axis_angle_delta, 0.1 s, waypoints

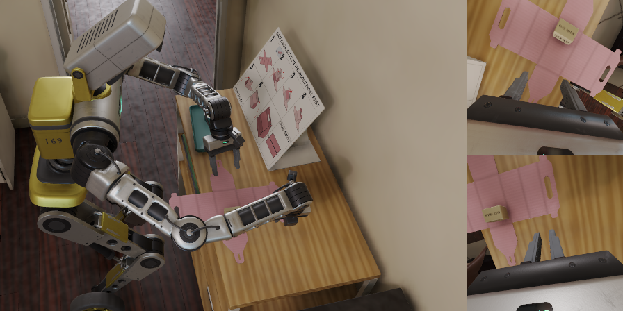R 558 -253 85, -3 32 -95, 100 9 0, 17. L 414 -61 88, 12 -30 -95, -94 -33 -1, 65. Base. Camera 255 -1052 1316, 12 64 -76, 99 -10 6

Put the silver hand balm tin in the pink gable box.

right position: 1.8 6.3 -2.6; rotation: 0.92 0.13 -0.36 1.2
left position: -0.9 7.9 0.0; rotation: -0.03 -0.02 1.00 9.4
base: 0.0 0.0 0.0
